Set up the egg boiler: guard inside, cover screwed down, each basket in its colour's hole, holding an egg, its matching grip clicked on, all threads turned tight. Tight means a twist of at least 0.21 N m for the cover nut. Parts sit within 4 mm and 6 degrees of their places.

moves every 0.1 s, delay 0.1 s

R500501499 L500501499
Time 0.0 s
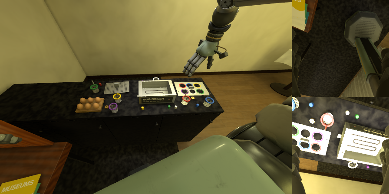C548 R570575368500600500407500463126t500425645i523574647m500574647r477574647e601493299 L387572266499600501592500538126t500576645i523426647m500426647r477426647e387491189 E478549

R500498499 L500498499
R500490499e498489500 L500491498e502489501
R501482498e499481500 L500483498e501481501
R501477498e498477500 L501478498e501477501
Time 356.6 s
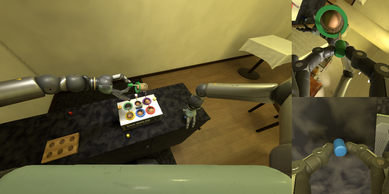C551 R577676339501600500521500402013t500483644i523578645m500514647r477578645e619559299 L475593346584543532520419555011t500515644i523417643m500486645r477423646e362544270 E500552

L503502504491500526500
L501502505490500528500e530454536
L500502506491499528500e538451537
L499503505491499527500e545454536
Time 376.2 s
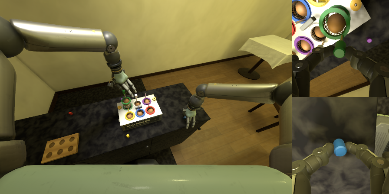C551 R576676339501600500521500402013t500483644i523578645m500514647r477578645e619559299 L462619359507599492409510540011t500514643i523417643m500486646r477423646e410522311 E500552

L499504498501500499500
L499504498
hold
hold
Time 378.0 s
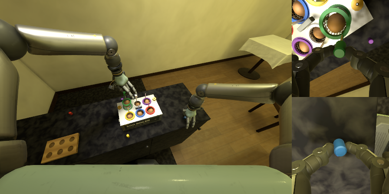C551 R576676339501600500521500402013t500483644i523578645m500514647r477578645e619559299 L462623359509599493409511539011t500514643i523417643m500486646r477423646e409525311 E500552

hold
L500505498
L499509499
L499511499
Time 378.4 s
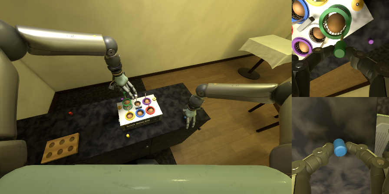C551 R576676339501600500521500402013t500483644i523578645m500514647r477578645e619559299 L462625359509599493409511539011t500515643i523417643m500486646r477423646e409526312 E500552

L499511498
L499511498
L499511499
L500511499
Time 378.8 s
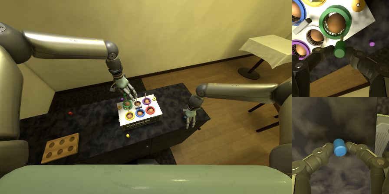C551 R576676339501600500521500402013t500483644i523578645m500514647r477578645e619559299 L462629359508599493409511539011t500515643i523417643m500486646r477423646e409529313 E500552

L499510498501500499500
L498506496503500498500
L496502494505500497500
L495500492507500495500
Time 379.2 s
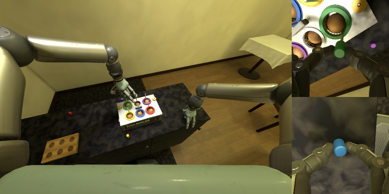C551 R576676339501600500521500402013t500483644i523578645m500514647r477578645e618559298 L461633358510599496409511540011t500515643i523417643m500486646r477423646e405530311 E500552

L494500491508500494500
L494500492507500495500e477499487
L496499494506500496500
L498499496504500497500
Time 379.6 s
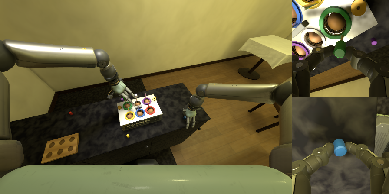C551 R577676339501600500521500402013t500483644i523578645m500514647r477578645e619559299 L460633356517598507410513541011t500515643i523417643m500486646r477423646e395531306 E500552

hold
hold
L500501500499500500500
L501502502497500502500
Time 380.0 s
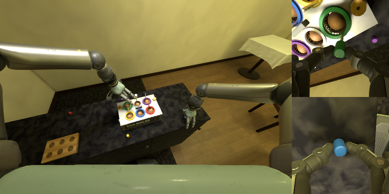C551 R576676339501600500521500402013t500483644i523578645m500514647r477578645e619559299 L459632355519598509410514541011t500515643i523417643m500486646r477423646e393531305 E500552

L503502504494500504500
L504504505493500505500
L505505505493500505500
L504505504494500504500
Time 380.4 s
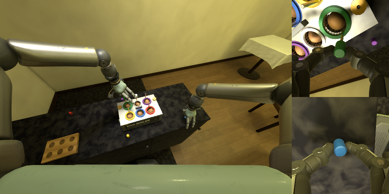C551 R577676339501600500521500402013t500483644i523578645m500514647r477578645e619559299 L461634358514599500409512540011t500515643i523417643m500486646r477423646e403531311 E500552

L502504502495500503500
L501504501497500502500
L500503500498500502500
hold
